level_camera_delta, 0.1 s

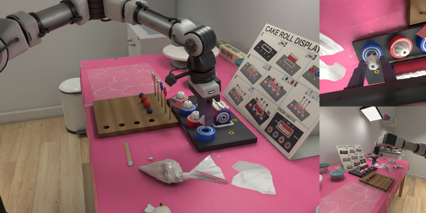R 123 437 774, 12 99 3, -26 0 97, 33. Base. Camera 1280, -1 46 89, 100 1 0

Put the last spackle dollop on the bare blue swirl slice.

R500511500500500500495 B500500500
